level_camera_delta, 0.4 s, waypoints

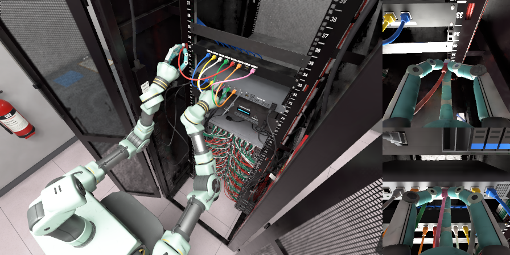R 129 577 721, 59 -1 81, -70 -50 51, 11, tips 0 -18 147, 11 5 147, -9 5 147. L -52 402 750, 49 -46 74, -59 45 67, 8, tips 0 11 145, 13 -7 147, -9 -4 146. Base. Camera 1965, -2 77 64, 100 2 0

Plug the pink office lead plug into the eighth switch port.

R500498498500501501516t500530482i465482470m532482471 L500500500499500500503t498482489i471516477m521512485 B500500500
